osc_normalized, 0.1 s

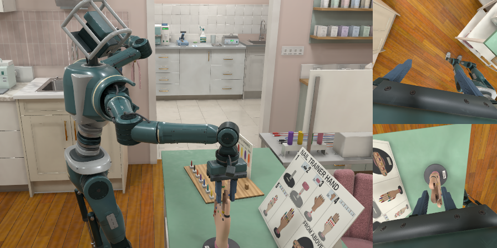R 205 -736 216, 1 0 -100, -96 27 -1, 32. L 294 494 377, 0 0 -100, 0 -100 0, 110. Base. Camera -385 -1530 801, 46 82 -33, 87 -49 1

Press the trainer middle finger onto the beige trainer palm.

[0.000, 0.000, 0.000, 0.000, 0.000, 0.000, 0.41, 0.000, 0.000, 0.000, 0.000, 0.000, 0.000, -1.00, 0.000, 0.000, 0.000]
